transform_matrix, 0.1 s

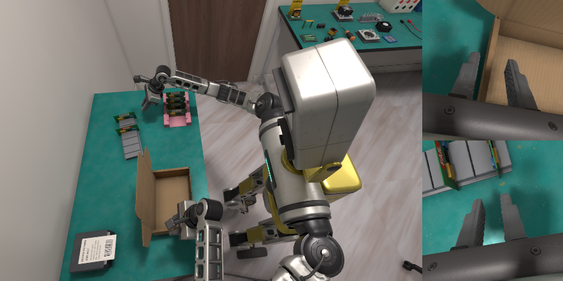R 550 -466 94, 56 11 -82, 18 -98 -1, 20. L 412 95 121, 58 2 -82, 4 -100 0, 32. Base. Camera 323 219 894, -8 -51 -86, -99 10 4
right matrix: 0.810 0.182 0.557 0.550 0.147 -0.983 0.108 -0.466 0.567 -0.005 -0.824 0.094; gripper: 0.020
left matrix: 0.815 0.041 0.577 0.412 0.034 -0.999 0.024 0.095 0.578 0.000 -0.816 0.121; gripper: 0.032
base: 0.000 0.000 0.000

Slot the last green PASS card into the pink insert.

right matrix: 0.798 0.225 0.559 0.602 0.185 -0.974 0.128 -0.463 0.573 0.001 -0.820 0.094
left matrix: 0.816 0.041 0.577 0.412 0.034 -0.999 0.023 0.095 0.577 0.001 -0.817 0.120
